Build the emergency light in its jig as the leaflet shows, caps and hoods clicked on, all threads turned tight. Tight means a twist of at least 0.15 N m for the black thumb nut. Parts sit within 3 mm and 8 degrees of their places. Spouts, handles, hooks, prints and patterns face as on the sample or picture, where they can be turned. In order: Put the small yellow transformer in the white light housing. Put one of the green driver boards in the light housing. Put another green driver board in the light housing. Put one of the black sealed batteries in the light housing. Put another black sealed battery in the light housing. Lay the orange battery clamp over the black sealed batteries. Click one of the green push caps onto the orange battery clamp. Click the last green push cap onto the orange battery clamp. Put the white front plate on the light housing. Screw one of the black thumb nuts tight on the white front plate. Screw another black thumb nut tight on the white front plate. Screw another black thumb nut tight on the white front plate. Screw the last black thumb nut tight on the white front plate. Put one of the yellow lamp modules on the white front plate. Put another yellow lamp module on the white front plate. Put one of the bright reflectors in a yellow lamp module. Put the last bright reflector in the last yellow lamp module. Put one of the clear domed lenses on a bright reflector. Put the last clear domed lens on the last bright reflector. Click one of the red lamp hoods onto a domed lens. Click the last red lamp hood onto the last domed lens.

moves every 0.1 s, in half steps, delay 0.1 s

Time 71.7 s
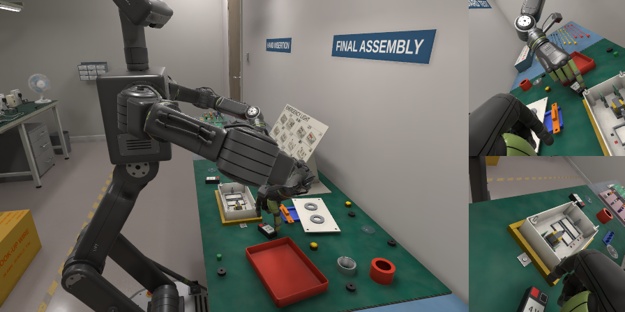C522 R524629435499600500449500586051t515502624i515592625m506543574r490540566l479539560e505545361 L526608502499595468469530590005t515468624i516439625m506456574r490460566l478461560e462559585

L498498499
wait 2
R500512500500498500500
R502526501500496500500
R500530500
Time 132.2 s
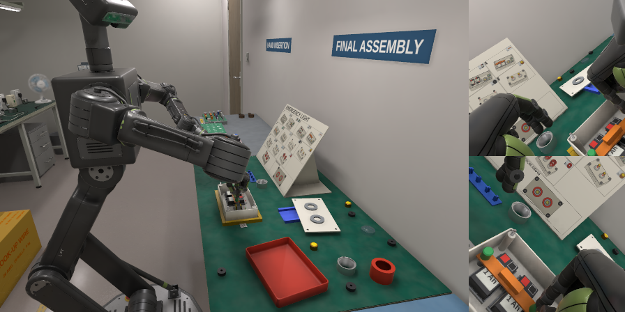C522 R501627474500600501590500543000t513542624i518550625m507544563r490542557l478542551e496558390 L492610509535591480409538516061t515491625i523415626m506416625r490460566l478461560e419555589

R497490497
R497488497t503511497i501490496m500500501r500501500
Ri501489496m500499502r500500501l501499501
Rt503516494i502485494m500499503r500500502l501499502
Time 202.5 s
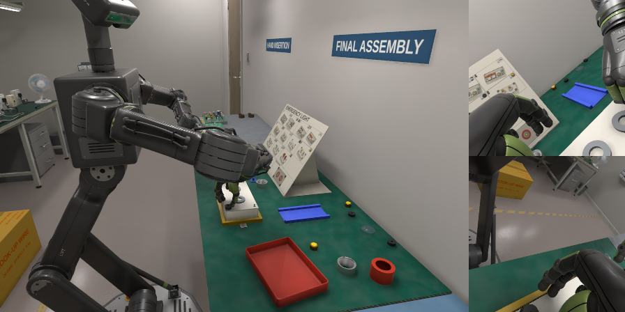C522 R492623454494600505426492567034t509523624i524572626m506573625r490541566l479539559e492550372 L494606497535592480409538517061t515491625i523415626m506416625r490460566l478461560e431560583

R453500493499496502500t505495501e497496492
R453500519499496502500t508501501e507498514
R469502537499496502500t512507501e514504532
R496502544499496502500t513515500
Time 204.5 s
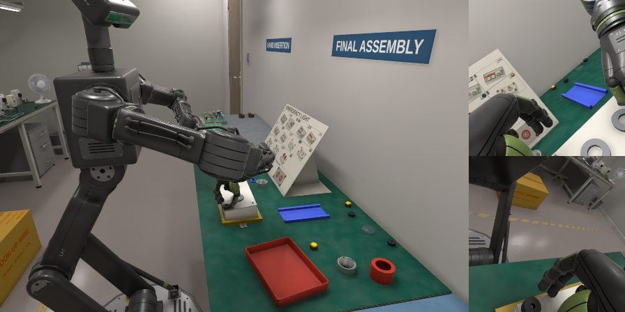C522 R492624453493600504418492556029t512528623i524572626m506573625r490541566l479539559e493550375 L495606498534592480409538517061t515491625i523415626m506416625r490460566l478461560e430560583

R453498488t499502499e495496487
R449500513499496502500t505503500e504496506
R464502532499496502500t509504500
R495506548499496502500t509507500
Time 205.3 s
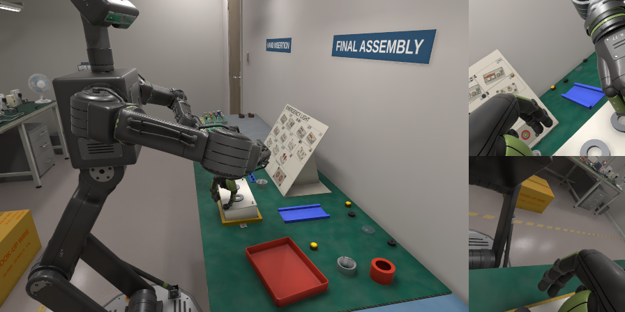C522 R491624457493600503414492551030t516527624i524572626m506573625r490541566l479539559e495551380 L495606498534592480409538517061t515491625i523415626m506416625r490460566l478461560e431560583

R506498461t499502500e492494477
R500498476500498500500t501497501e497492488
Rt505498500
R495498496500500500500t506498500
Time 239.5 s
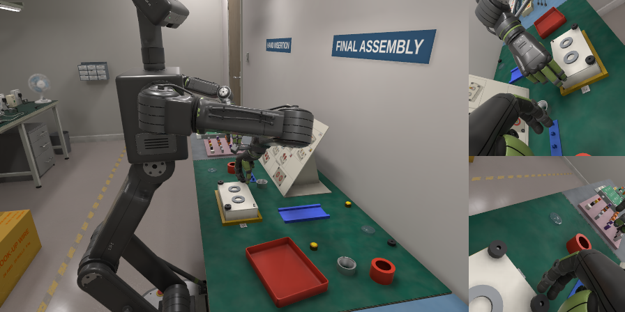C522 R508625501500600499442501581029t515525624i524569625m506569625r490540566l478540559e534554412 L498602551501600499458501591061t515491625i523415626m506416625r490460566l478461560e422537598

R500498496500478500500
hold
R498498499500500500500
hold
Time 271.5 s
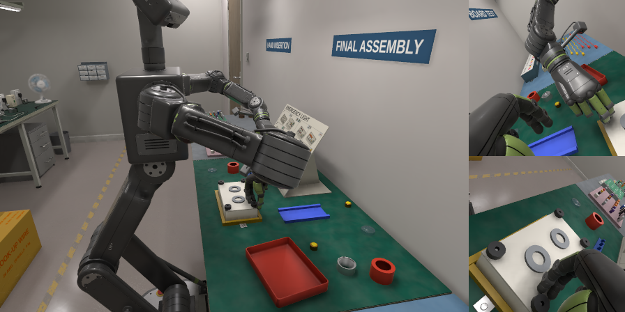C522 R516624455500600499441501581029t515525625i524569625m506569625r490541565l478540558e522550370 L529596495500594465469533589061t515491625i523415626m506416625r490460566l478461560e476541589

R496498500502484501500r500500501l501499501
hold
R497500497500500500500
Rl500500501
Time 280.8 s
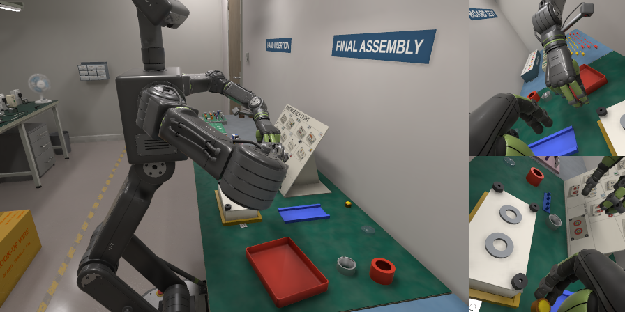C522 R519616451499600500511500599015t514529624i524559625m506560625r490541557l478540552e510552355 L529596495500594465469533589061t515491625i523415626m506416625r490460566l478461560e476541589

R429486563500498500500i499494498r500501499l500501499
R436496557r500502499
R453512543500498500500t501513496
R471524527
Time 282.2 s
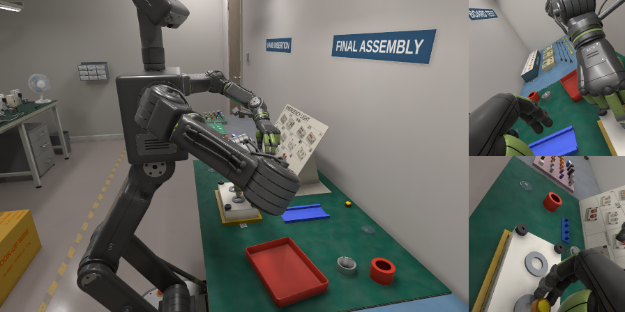C522 R502618467499600500509500600015t515530624i524559626m506560625r490543556l478542551e517563368 L529596495500594465469534589061t515491625i523415626m506416625r490460566l478461560e476541589

hold
R498508499501500498500
R499518497502500496500
R499520497
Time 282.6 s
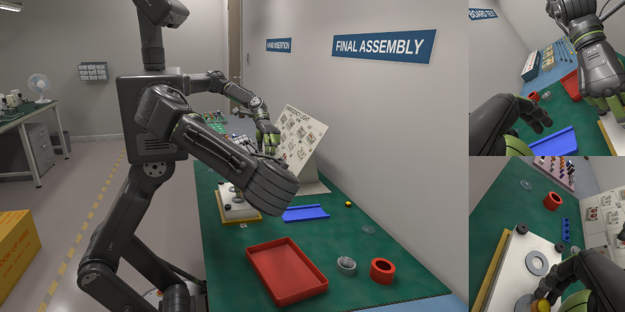C522 R502620467500600500509500600015t515530624i524559626m506560625r490543556l478542551e516565368 L529596495500594465469534589061t515491625i523415626m506416625r490460566l478461560e476541589

R498516499e498504499
R497512501e501500503
R498510499
hold
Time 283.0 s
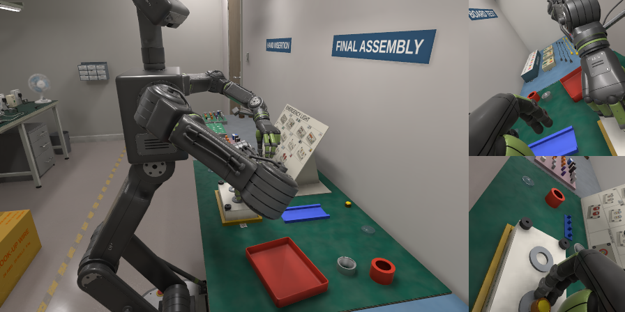C522 R502623467501600501509499600014t515530624i524559626m506560625r490543556l478542551e516566368 L529596495500594465469534589061t515491625i523415626m506416625r490460566l478461560e476541589

R499502497500500500500
hold
hold
Rt500507498i499496499m500497499 L497492512497500501500
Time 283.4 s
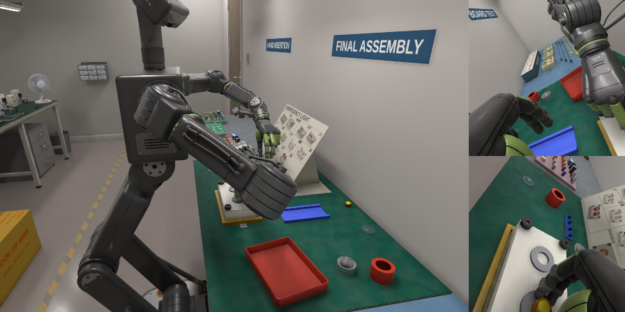C522 R502623467501600501509499600014t515530624i524559626m506560625r490543556l478542551e515566368 L529596495500594465469534589061t515491625i523415626m506416625r490460566l478461560e476541589

R498500499t499500500i500499500m500499500 L495488526496500500500
Rt500498500i500502500m500502500 L492498544494500499500
Rt500496500i500504500m500504500 L488514558491502501500
Rt500491500i501514500m500512500r500499502l500499501 L488524562489502500500
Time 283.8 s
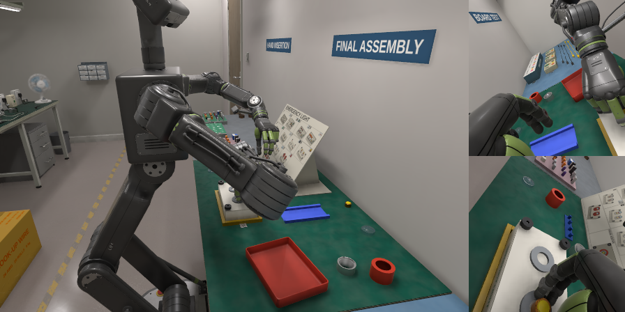C522 R502623467501600501509499600019t515527624i524561626m506562625r490543556l478542551e516566368 L527596504500592461470538588061t515491625i523415626m506416625r490460566l478461560e468545592

R501494498t500491500i500515499m500511500r500497503l500500503 L491530561489500500500
R505480498500504500500t500497500i500514499r500498506l500499503 L494530550491500501500e473516508
R515466500501510498500i499505500m500502500r500499504l501498506 L494526534
R547466503501518498500i499499500r500500503 L495514515498500499500
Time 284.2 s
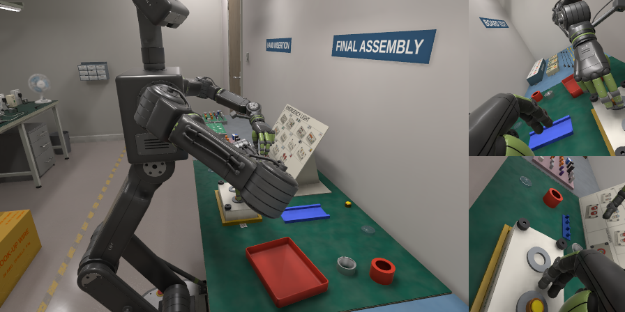C522 R504620467501600501513499599038t515521624i524576625m506572625r490540561l478540555e516564368 L526602515500589455470543585061t515491625i523415626m506416625r490460566l478461560e461549594

R577476503501524498500i499496501r500500502l500500503
R596490504501528498500r500500502l500500502
R604504506501528498500r500500502
R609510506501528498500r500500502e513494514
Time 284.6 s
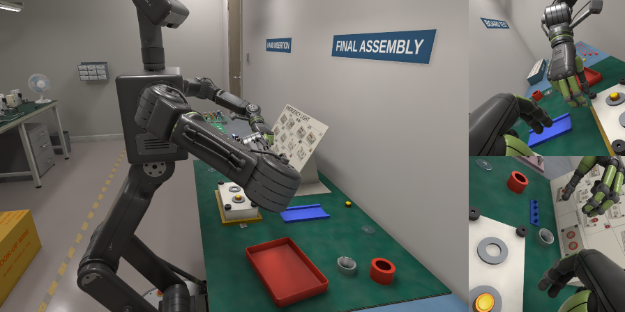C522 R523618468502600500532499595035t515521624i523572626m506572625r490540564l478539559e518562369 L526603515500589454470544585061t515491625i523415626m506416625r490460566l478461560e460549595

R609512506502530496500r500500502e514496517
R607512505502530496500r500500502
R605512504502528496500 L498498499
R607512505502530496500
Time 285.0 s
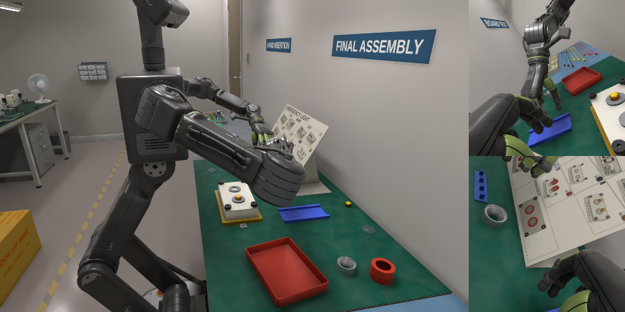C522 R547621470504600500551498586035t515521624i523572626m506572625r490540566l478539559e521562373 L526603515500589454470544585061t515491625i523415626m506416625r490460566l478461560e460549595

R607512505503530497500
R606512507503528497500
R606512507502528496500e521506548
R604512506502530496500e521504553
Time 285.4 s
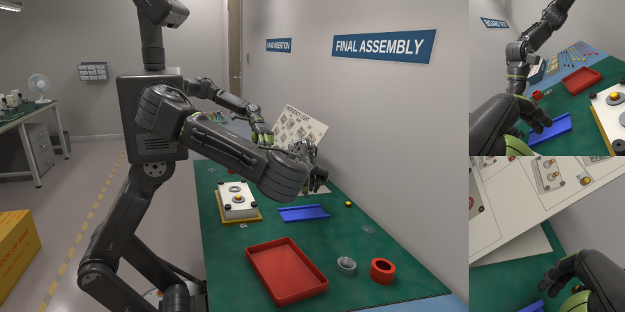C522 R571624472505600501569496573035t515521624i523572626m506572625r490540566l478539559e525564382 L526603515500589454470543585061t515491625i523415626m506416625r490460566l478461560e460549595

R605512504502530496500e520506559
R602512505502528494500e518508564
R593514505502526494500
R575516504502522496500
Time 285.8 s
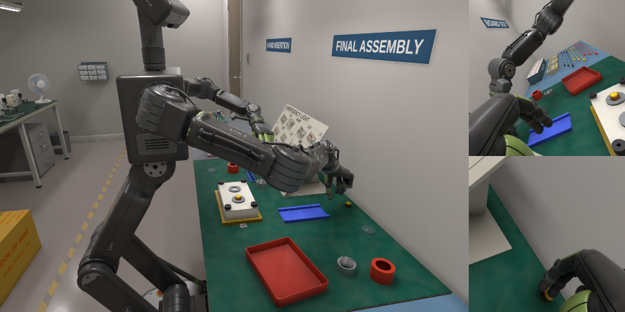C522 R594627473507600501582493557035t515521624i523572626m506572625r490540566l478539559e529565395 L526603515500589454470544585061t515491625i523415626m506416625r490460566l478461560e460549595

R551518502503516499500
R524512500501508498500
hold
R499498497
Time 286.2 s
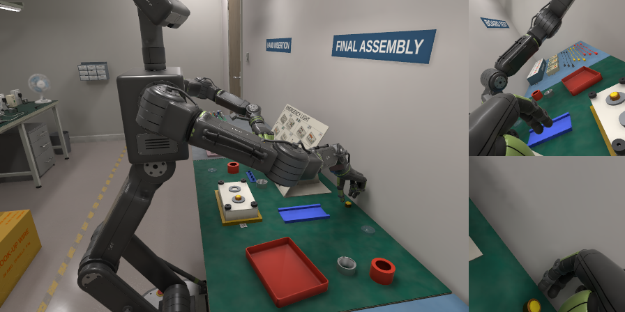C522 R601630474508600501586493550035t515521624i523572626m506571625r490540566l478539559e529566402 L526603515500589454470544585061t515491625i523415626m506416625r490460566l478461560e460549595

hold
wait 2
L499498497
Rm501501501 L500498496
hold
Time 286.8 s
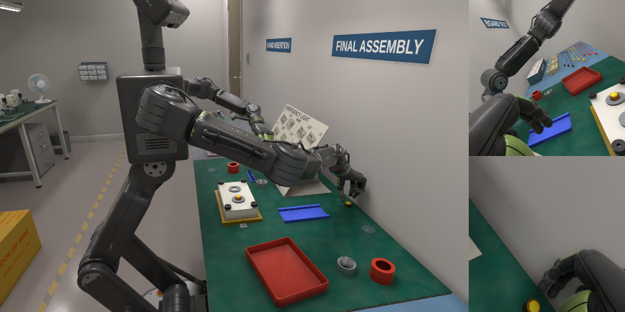C522 R601630474508600501586492550035t515521624i523572626m506571625r490540566l478539559e529566402 L526603515500589454470544585061t515491625i523415626m506416625r490460566l478461560e461549595

Rm500501500
hold
hold
R503512499
R506526501502502501500
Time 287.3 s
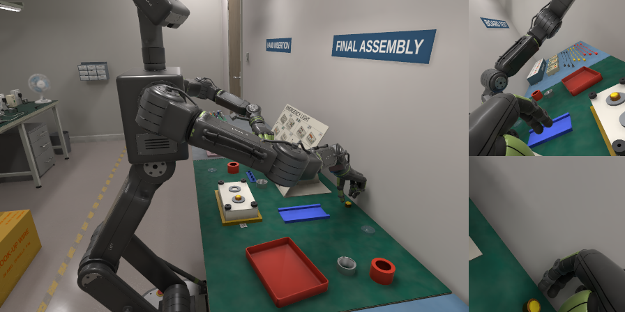C522 R601631474508600501586492550035t515521624i523572626m506571625r490540566l478539559e529567403 L526603515500589454470544585061t515491625i523415626m506416625r490460566l478461560e461549595

R505530498
R505526498
Rm500504500
R503506497
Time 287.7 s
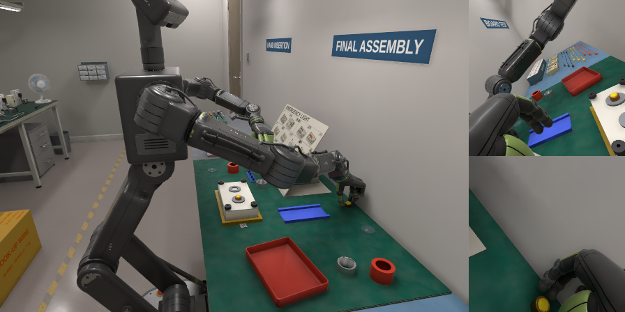C522 R602636474509600502586491550034t515521624i523572626m507568625r490540566l478539559e528569405 L526603515500589454470544585061t515491625i523415626m506416625r490460566l478461560e461549594

Rm499506501
Rm499507501
R503498497m499508501
R502488494
R501474494m499508501
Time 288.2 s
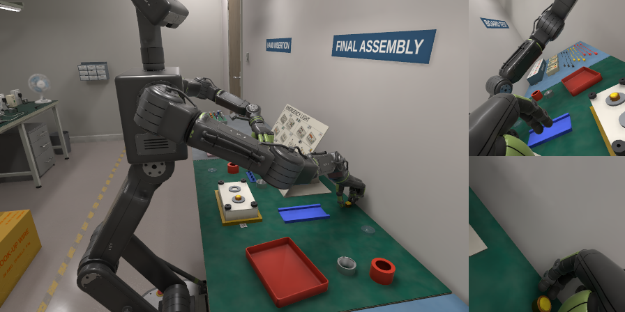C522 R601636474509600502586491550035t515521624i523572626m506571625r490540566l478539559e528569404 L526603515500589454470544585061t515491625i523415626m506416625r490460566l478461560e461549594

R500462496
R497462497
R499474497m500506500
hold
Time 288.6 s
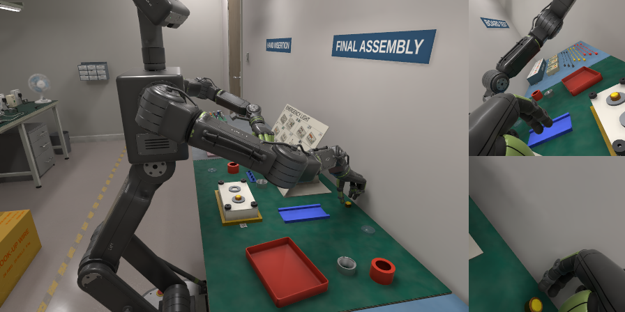C522 R601630474508600501586492550036t515521624i523572626m506574626r490540566l478539559e529567402 L526603515500589454470544585061t515491625i523415626m506416625r490460566l478461560e461549595

hold
Rm500503500
Ri500499500m500502500
R503496499501504498500t501506499i500496499m500498499r500500499
R503498499502510496500t501512498i500493499m500494499r500500497l501500498
R503504499502514496500t502518496i499491498m500492498
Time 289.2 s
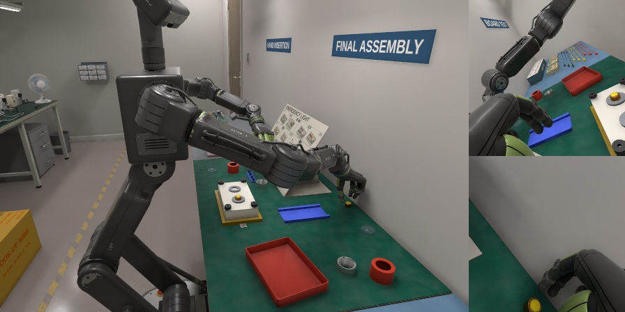C522 R601630474509600502587491548031t515524624i523569625m506572625r490540565l478539559e529568402 L526603515500589454470544585061t515491625i523415626m506416625r490460566l478461560e461549594

R501510498503516497500m500493498r500500497l501501497
R500514500503514497500t499491502i500505501m500503501r500500502l500500502
R500514500502512494500m500505502l500500502e497508512
R501514498502508496500
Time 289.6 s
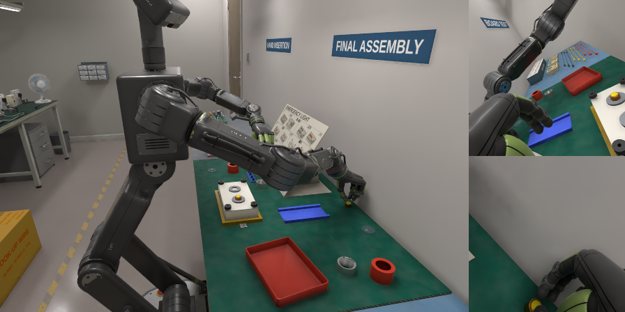C522 R602633474512599503592488538019t516532623i523566625m506566624r490540564l479539558e528570404 L526603515500589454470544585061t515491625i523415626m506416625r490460566l478461560e461549594

R502518496m500504501l500500501
R502514496
Rm500504501
R501498498500502500500
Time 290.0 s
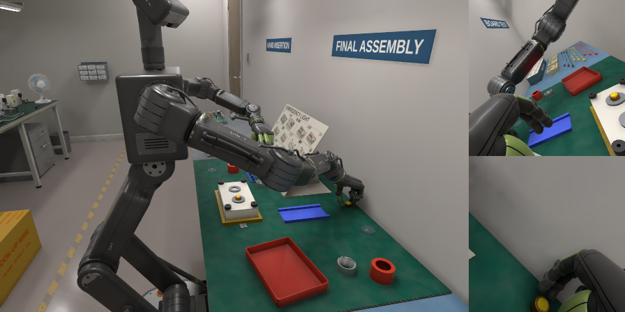C522 R602636474514599503592486536031t515524624i523570626m507569625r490540566l479539559e527571405 L526603515500589454470544585061t515491625i523415626m506416625r490460566l478461560e461549594

hold
R501498498499500502500m499503500
Rm499503500
R502498496
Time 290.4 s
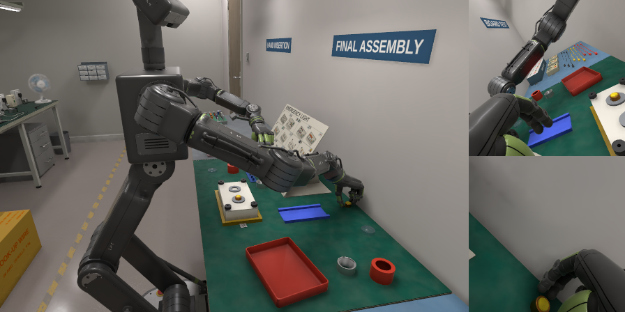C522 R602636474514599502592486536031t515523624i523570626m506569625r490540566l479539559e527571405 L526603515500589454470544585061t515491625i523415626m506416625r490460566l478461560e461549594

Rt500506500i500495500m500496500
Rm500495500
R502500496i500494500m500495500
Rt500505500i500494500m500495500
R498498499t500504500i500494500m500495500
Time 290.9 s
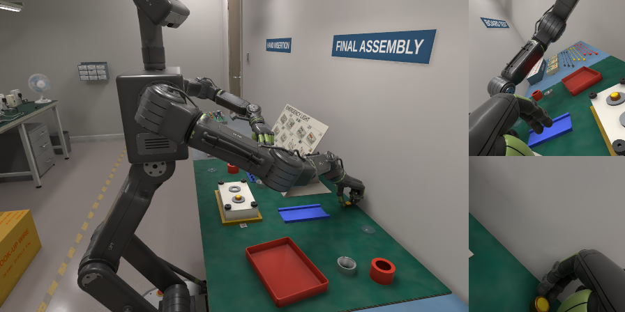C522 R603636474513599502593487536020t515529624i523565626m506564625r490540566l479539559e527571405 L526603515500589454470544585061t515491625i523415626m506416625r490460566l478461560e461549594

Rt500504500i500499500m500495500
Rt500502499i500498499m500499499
Rt501508497i500495498m500497498r500500499l500500499
Rt501513496i499492498m500495497r500500497l500500497
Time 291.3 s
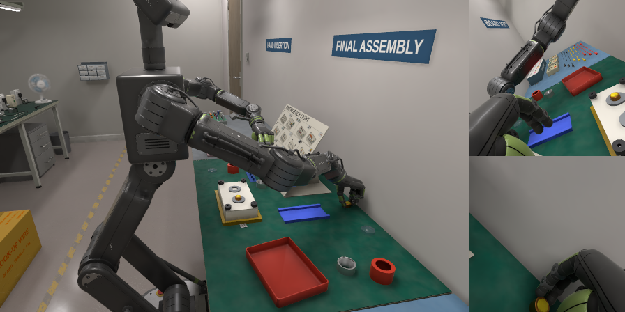C522 R603636474513599502593487536017t515530625i524562626m506562626r490540566l479539559e527571405 L526603515500589454470544585061t515491625i523415626m506416625r490460566l478461560e461549595

Rt501511497i499494498m500496498l501500497
R496494498m500496498r500500497
R496476498500498500500t502511497i499494498r500500497l501501498
R493454497500496500500l500500498
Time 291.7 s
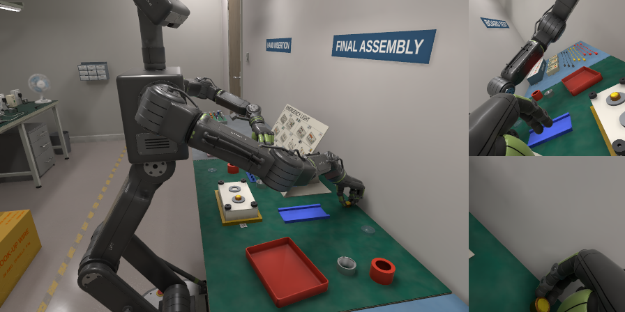C522 R602636474513599502592487536015t515531624i524561625m506561625r491540562l479539556e528571405 L526603515500589454470544585061t515491625i523415626m506416625r490460566l478461560e461549595

R474438500499492502500m500496499r500500497l500500498
R448436504498486504500t502512497r499500497l500500498
R423448508498484504500i499493498m500495498l500501498e502478455
R402468510498484504500t502514496m499494498r500501498l500501498
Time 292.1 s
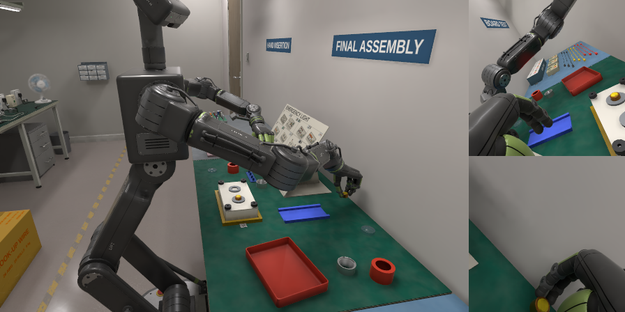C522 R595623475512599502590488543015t515531624i524562625m507561625r490540559l479540554e528566396 L526603515500589454470544585061t515491625i523415626m506416625r490460566l478461560e461549595

R393484511498484506500i498492498r500501498l500501498
R392490512498484506500t502514496
R392492512498484506500r500501499l500501499e491502476
R390494512498482504500e493502482
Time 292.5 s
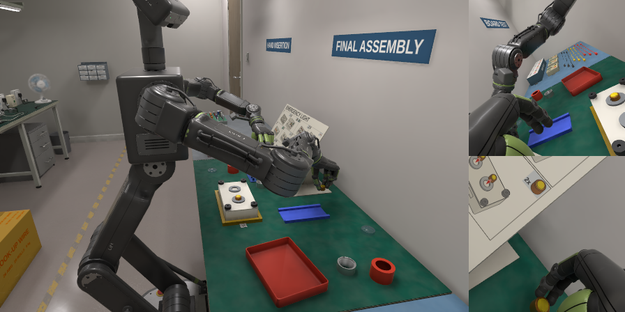C522 R572620478509600502584492553015t515531624i524562626m506561625r490541557l478541551e526566388 L526603515500589454470544585061t515491625i523415626m506416625r490460566l478461560e461549595

R391494510498482504500e493506486
R390494512498484506500r499502499e494510493
R392492512498484506500e496508500
R392492512498484504500e496510505
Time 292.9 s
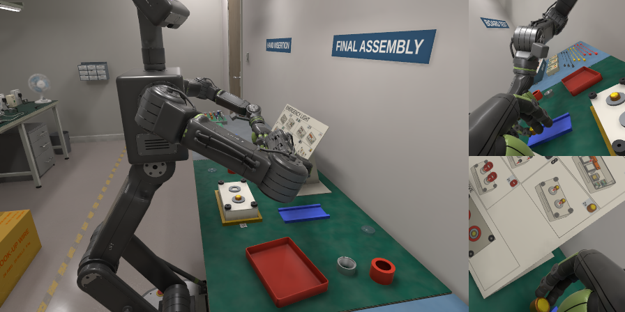C522 R549618480506600501577495563015t515531624i523562626m506561625r490543556l478542551e525568386 L526603515500589454470544585061t515491625i523415626m506416625r490460566l478461560e461549595

R392492512498484504500
R392492512498482504500
R392492512498482504500
R393492511498484506500e501518529
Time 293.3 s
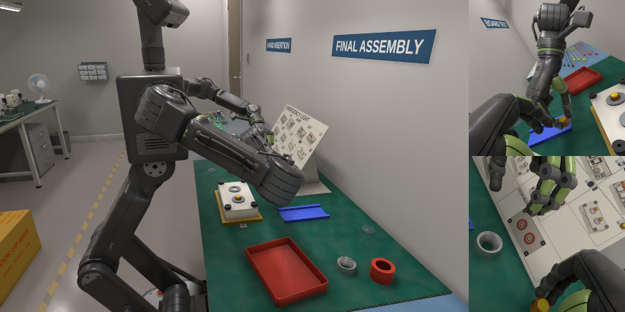C522 R526617483504600501568497573015t515531624i523562626m506561625r490543556l478542551e524572389 L526603515500589454470544585061t515491625i523415626m506416625r490460566l478461560e461549594

R398494510500484504500e499518532
R404496511500486504500e498522536
R423502508498488504500e497522533
R446506505499490502500e496516524
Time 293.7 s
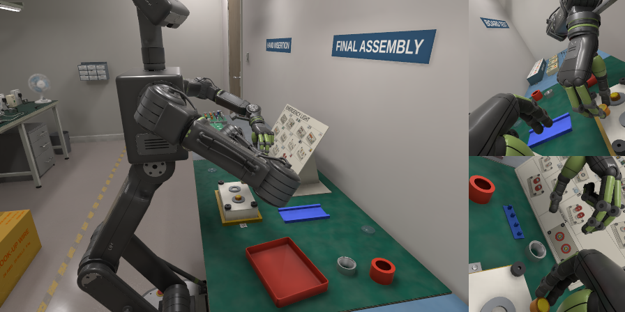C522 R504616485500600501560499580015t515531624i523562626m506561625r490543556l478542551e523577396 L526603515500589454470544585061t515491625i523415626m506416625r490460566l478461560e461549594

R471506501
hold
hold
hold
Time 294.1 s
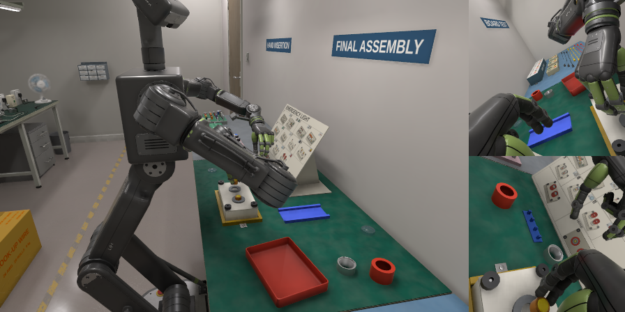C522 R499617485500600500558500582015t515531624i523562626m506561625r490543556l478542551e522578398 L526603515500589454470544585061t515491625i523415626m506416625r490460566l478461560e461549594

hold
R497502497503500497500
R495506496507500494500t501514496
R495510496508500492500
R495510496508500492500
